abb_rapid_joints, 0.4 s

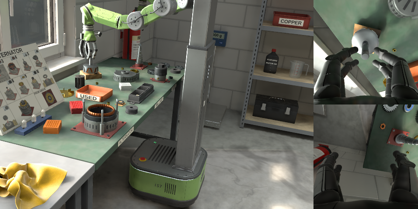R joints 35 -26 84 54 123 145 -15, 399 -417 243, 0 0 -100, -23 97 0, 126, tips 18 -74 147, 18 74 147, -18 74 147, -18 -74 147. L joints -5 -8 54 53 43 -123 17, 510 163 129, 0 0 -100, -87 49 0, 36, tips 18 26 147, 18 -26 147, -18 -26 146, -18 26 147. Torso joints 781. Base. Camera -436 1939 614, 26 -90 -36, -95 -30 8
T_ROB_R: MoveAbsJ [34.6,-26.1,83.9,53.6,122.5,144.8,-15.3], vmax, fine, tool0;
T_ROB_R: g_MoveTo 126.1;
T_ROB_R: Set_thumb [18.4,-73.8,146.7];
T_ROB_R: Set_index [18.4,73.7,146.7];
T_ROB_R: Set_middle [-18.4,73.7,146.7];
T_ROB_R: Set_ring [-18.4,-73.7,146.7];
T_ROB_L: MoveAbsJ [-4.5,-8.0,54.2,52.7,42.6,-122.8,17.4], vmax, fine, tool0;
T_ROB_L: g_MoveTo 36.2;
T_ROB_L: Set_thumb [18.2,26.3,146.7];
T_ROB_L: Set_index [18.4,-25.9,146.8];
T_ROB_L: Set_middle [-18.4,-25.8,146.4];
T_ROB_L: Set_ring [-18.4,26.0,146.8];
Set_torso [780.7];
Set_base [0.0,0.0,0.0];

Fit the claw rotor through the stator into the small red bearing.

T_ROB_L: MoveAbsJ [-4.6,-8.0,54.2,52.8,42.5,-122.7,17.4], vmax, fine, tool0;
T_ROB_L: g_MoveTo 26.1;
T_ROB_L: Set_thumb [18.2,21.3,146.7];
T_ROB_L: Set_index [18.4,-20.9,146.8];
T_ROB_L: Set_middle [-18.4,-20.8,146.4];
T_ROB_L: Set_ring [-18.4,21.0,146.8];
Set_base [-0.2,0.2,0.0];
